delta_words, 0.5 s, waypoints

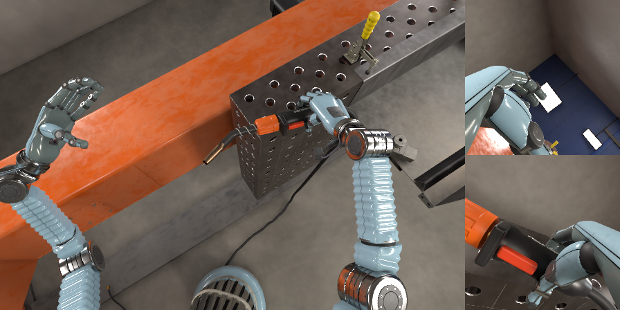R 161 713 365, -18 98 -1, -21 -3 98, 37, tips 17 62 128, 24 116 128, 6 114 127, -11 119 123, -28 125 107. L -347 487 282, 98 -15 -12, -9 20 -97, 108, tips 16 -23 126, 25 -155 127, 7 -155 127, -11 -156 122, -28 -156 103. Camera 790, -7 94 35, 100 7 0

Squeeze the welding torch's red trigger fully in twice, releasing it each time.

R left 39 up 36 near 98 tipnear 20 tipleft 5 close 15t501515498i499486497m500496499r500496500l501498500 L right 37 down 24 near 26 tipaway 7 cw 15 tipright 9
